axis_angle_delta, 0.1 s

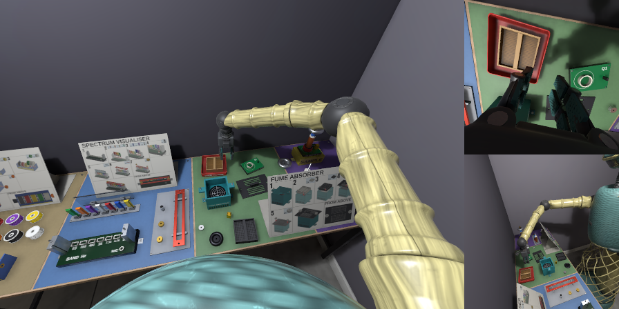R 821 109 132, 1 0 -100, 14 -99 0, 42. Base. Head 6 46. Camera 131 8 852, 69 7 -72, 10 -99 0

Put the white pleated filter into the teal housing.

position: -0.9 -4.5 2.8; rotation: -0.04 0.45 -0.89 1.1
base: 0.0 0.0 0.0
head: 0.1 0.0
